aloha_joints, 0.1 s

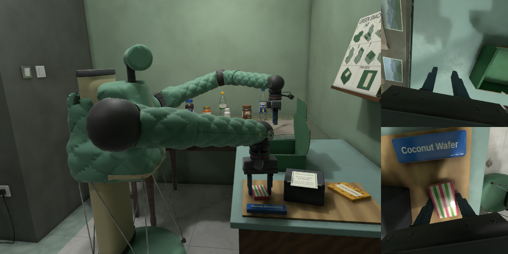R joints 117 63 -124 121 95 -76 136, 644 -342 23, 0 0 -100, -99 -14 0, 54. L joints 111 51 -106 106 103 -86 54, 755 256 138, 0 -1 -100, 0 -100 1, 34. Torso joints 460. Base. Camera 601 -1214 463, -21 95 -23, 98 20 -6
[1.941, 0.882, -1.857, 1.857, 1.793, -1.499, 0.934, 0.31, 2.042, 1.106, -2.158, 2.119, 1.661, -1.322, 2.373, 0.49, 0.460, 0.000, 0.000, 0.000]

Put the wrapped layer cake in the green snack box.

[1.941, 0.882, -1.857, 1.856, 1.793, -1.499, 0.934, 0.31, 2.041, 1.105, -2.157, 2.117, 1.663, -1.322, 2.373, 0.46, 0.460, 0.000, 0.000, 0.000]
